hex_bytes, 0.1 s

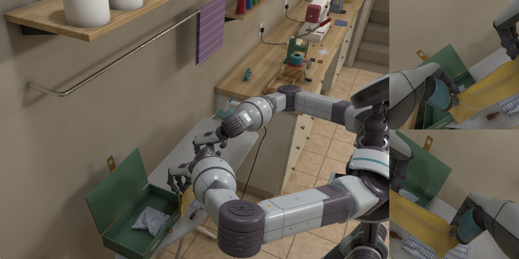R 58 1119 1316, -5 100 3, -89 -5 45, 0, tips 20 42 152, 26 62 154, 5 58 153. L -36 1120 1126, -5 100 1, 89 5 -46, 0, tips 22 -47 153, 35 -62 155, 6 -61 155. Base. Camera 2210, 1 59 81, 100 -2 0

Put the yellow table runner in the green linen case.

93F7F97FB7EA7F7802FFF8008008008008008008008008006C5807801810803801FFB800800800800800800800800800800800800
